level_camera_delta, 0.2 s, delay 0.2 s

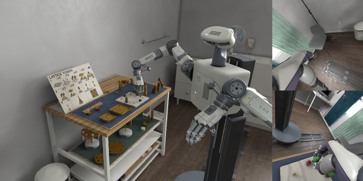R 41 712 1600, 0 100 0, 19 0 -98, 13, tips 15 32 124, 24 61 125, 6 60 125, -10 43 56, -22 41 51. L 259 507 729, 0 100 0, 93 0 36, 96, tips 15 12 123, 21 -106 124, 4 -106 125, -13 -107 122, -28 -104 102. Base. Camera 806, 0 40 92, 100 -1 0

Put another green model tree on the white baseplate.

R498514501498500499487t501511497i499494498m500496498r500500500l501499501 L500500500
